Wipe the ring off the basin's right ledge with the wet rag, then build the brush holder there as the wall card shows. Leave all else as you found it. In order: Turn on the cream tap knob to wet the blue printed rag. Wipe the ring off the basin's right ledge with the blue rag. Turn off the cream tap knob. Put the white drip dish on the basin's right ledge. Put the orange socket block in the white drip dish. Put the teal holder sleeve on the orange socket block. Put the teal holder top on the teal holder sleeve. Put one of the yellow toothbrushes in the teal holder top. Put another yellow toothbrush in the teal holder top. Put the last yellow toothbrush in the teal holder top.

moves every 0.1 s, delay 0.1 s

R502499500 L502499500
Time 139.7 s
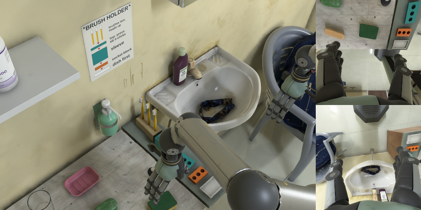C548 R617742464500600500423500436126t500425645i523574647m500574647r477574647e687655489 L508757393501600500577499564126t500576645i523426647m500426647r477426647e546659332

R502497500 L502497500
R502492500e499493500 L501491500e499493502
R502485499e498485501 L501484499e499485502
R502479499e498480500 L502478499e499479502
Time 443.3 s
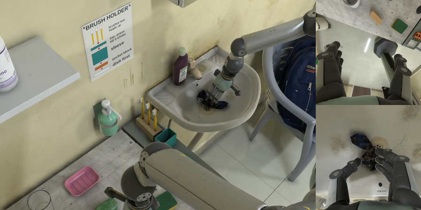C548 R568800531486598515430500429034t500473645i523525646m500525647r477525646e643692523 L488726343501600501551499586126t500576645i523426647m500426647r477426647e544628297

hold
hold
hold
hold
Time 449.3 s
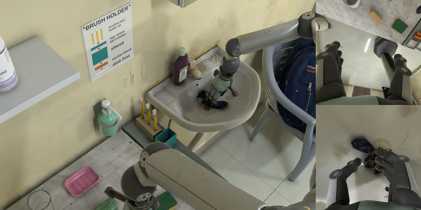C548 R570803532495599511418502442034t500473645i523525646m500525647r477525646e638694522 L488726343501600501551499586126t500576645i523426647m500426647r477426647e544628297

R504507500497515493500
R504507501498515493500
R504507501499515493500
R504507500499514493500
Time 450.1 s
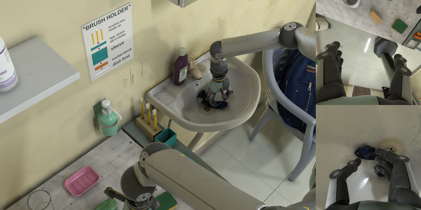C548 R572809532516599504404517479034t500473645i523525646m500525647r477525646e622701515 L488726343501600501551499586126t500576645i523426647m500426647r477426647e544628297

R502500500500502499500
hold
hold
hold
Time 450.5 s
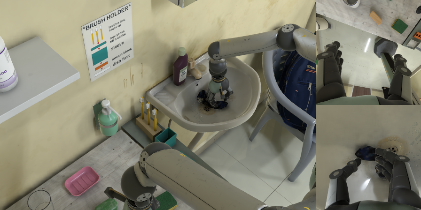C548 R573810532519598503403519483034t500473645i523525646m500525647r477525646e620702514 L488726343501600501551499586126t500576645i523426647m500426647r477426647e544628297

hold
hold
R500499501
hold
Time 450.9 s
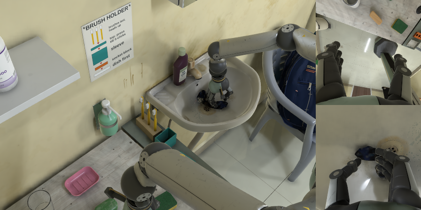C548 R573810532519598503403519483034t500473645i523525646m500525647r477525646e620702514 L488726343501600501551499586126t500576645i523426647m500426647r477426647e544628297

hold
hold
hold
hold
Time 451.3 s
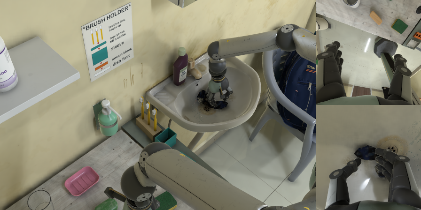C548 R572810533519598503403519483034t500473645i523525646m500525647r477525646e620702513 L488726343501600501551499586126t500576645i523426647m500426647r477426647e544628297

hold
hold
hold
hold
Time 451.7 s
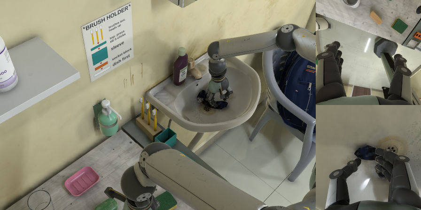C548 R572810533519598503403519483034t500473645i523525646m500525647r477525646e620702513 L488726343501600501551499586126t500576645i523426647m500426647r477426647e544628297

hold
hold
hold
hold
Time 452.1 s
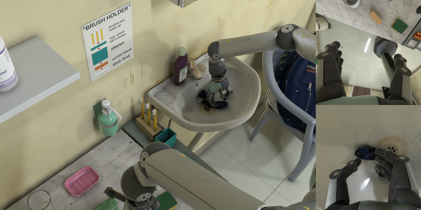C548 R572810533519598503403519483034t500473645i523525646m500525647r477525646e620702513 L488726343501600501551499586126t500576645i523426647m500426647r477426647e544628297

hold
hold
R501501499
R502503499
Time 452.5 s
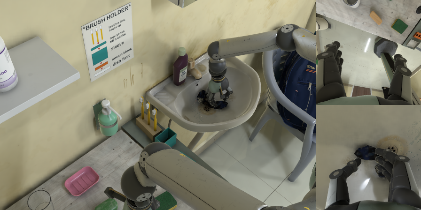C548 R572810533519598503403519483034t500473645i523525646m500525647r477525646e620702513 L488726343501600501551499586126t500576645i523426647m500426647r477426647e544628297

R503504500
R503505500
R502505500
R502505500
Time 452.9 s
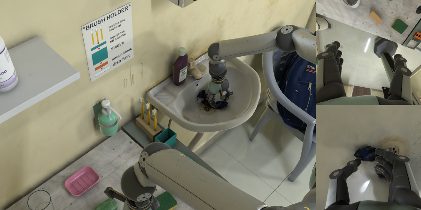C548 R573812533519598503403519483034t500473645i523525646m500525647r477525646e620703513 L488726343501600501551499586126t500576645i523426647m500426647r477426647e544628297

R503505499
R503505499
R502505500
R502505500
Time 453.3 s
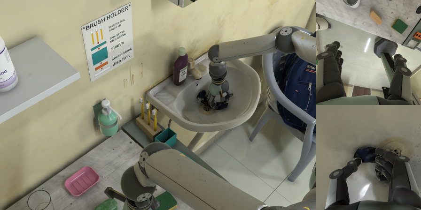C548 R574814533519598503403519483034t500473645i523525646m500525647r477525646e620704513 L488726343501600501551499586126t500576645i523426647m500426647r477426647e544628297

R503505500
R503505500
R502499500
R502498500r500501501
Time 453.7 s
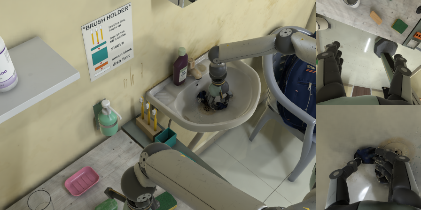C548 R573816533518598503403518483033t500473645i523525646m500524646r477524646e620705512 L488726343501600501551499586126t500576645i523426647m500426647r477426647e544628297

Rm500501500
Rm500501500
hold
hold
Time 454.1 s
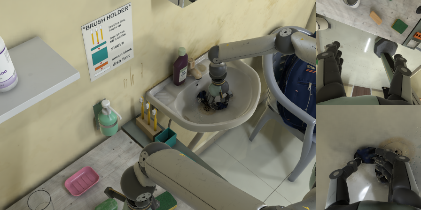C548 R574815533519598503403519483033t500473645i523525646m500525646r477525647e620705512 L488726343501600501551499586126t500576645i523426647m500426647r477426647e544628297

hold
hold
Rr500501500
Rm500501501
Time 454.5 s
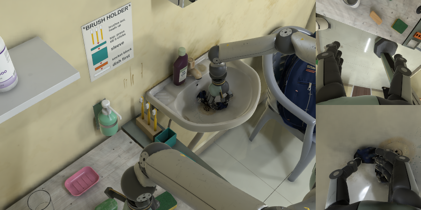C548 R574815533519598503403519483034t500473645i523525646m500525646r477525647e620705512 L488726343501600501551499586126t500576645i523426647m500426647r477426647e544628297

hold
hold
hold
hold
